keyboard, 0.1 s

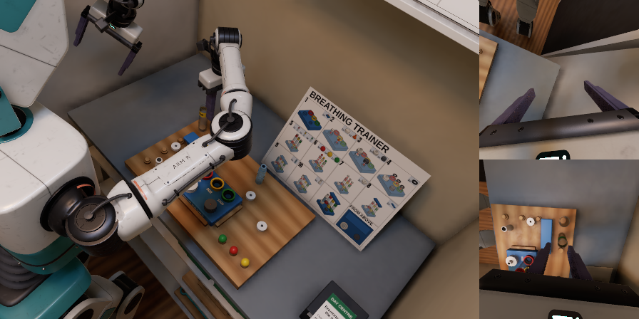R 47 822 815, 0 100 -1, 78 1 63, 44. L -301 722 894, -43 89 15, -86 -45 22, 128. Base. Camera 993, 11 78 61, 99 -14 0

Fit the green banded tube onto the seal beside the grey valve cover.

R> f1 w1
